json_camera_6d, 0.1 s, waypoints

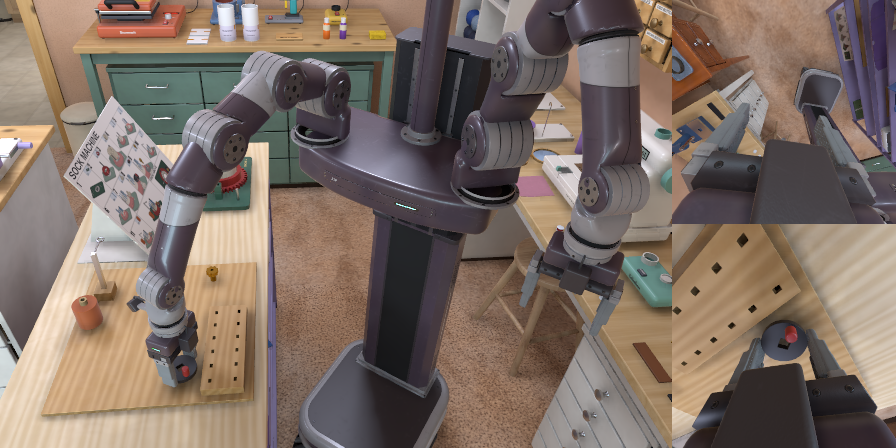R -314 285 1048, -3 79 62, -33 57 -75, 62. L 343 131 794, -3 78 62, -85 -35 40, 94. Base. Camera 1738, 3 -79 -62
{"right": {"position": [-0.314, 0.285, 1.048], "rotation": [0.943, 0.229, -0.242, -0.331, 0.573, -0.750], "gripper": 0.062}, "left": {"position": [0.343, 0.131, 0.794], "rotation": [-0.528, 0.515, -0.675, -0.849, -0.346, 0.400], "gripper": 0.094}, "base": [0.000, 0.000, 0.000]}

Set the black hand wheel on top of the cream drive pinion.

{"right": {"position": [-0.313, 0.264, 1.053], "rotation": [0.914, 0.273, -0.299, -0.404, 0.556, -0.727], "gripper": 0.052}, "left": {"position": [0.343, 0.131, 0.794], "rotation": [-0.528, 0.514, -0.676, -0.849, -0.346, 0.400], "gripper": 0.094}, "base": [0.000, 0.000, 0.001]}
